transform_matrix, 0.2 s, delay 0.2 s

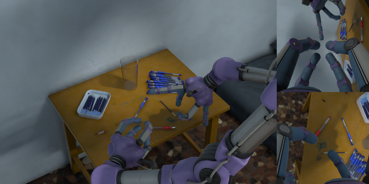R 526 -106 107, 53 35 -77, 55 -84 -1, 39, tips 0 -29 163, 146 0 157, 0 30 163, -143 0 160. L 546 129 217, 11 -99 -6, -69 -3 -73, 26, tips 0 23 179, 23 0 179, 0 -23 178, -23 0 179. Camera -64 1067 1420, 41 -61 -68, -85 -53 -3
right matrix: 0.649 0.546 0.529 0.526 0.417 -0.838 0.353 -0.106 0.636 -0.009 -0.771 0.107; gripper: 0.039; thumb: 0.000 -0.029 0.163; index: 0.146 0.000 0.157; middle: 0.000 0.030 0.163; ring: -0.143 0.000 0.160
left matrix: -0.717 -0.687 0.114 0.546 -0.127 -0.031 -0.991 0.129 0.685 -0.726 -0.065 0.217; gripper: 0.026; thumb: 0.000 0.023 0.179; index: 0.023 0.000 0.179; middle: 0.000 -0.023 0.178; ring: -0.023 0.000 0.179

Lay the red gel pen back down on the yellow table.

right matrix: 0.648 0.549 0.528 0.525 0.416 -0.836 0.359 -0.107 0.638 -0.013 -0.770 0.114; gripper: 0.040; thumb: 0.000 -0.030 0.163; index: 0.145 0.000 0.158; ring: -0.147 0.000 0.157
left matrix: -0.717 -0.687 0.114 0.546 -0.128 -0.031 -0.991 0.129 0.685 -0.726 -0.065 0.217
